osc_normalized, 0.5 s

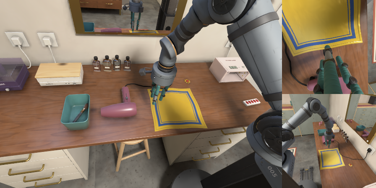R 332 -437 86, 0 -1 -100, -46 89 -1, 38. Base. Camera 552 8 645, -20 -64 -74, -98 18 11

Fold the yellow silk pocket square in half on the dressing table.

[-0.002, -0.019, -0.244, 0.000, 0.000, 0.000, 0.40, 0.000, 0.000, 0.000]
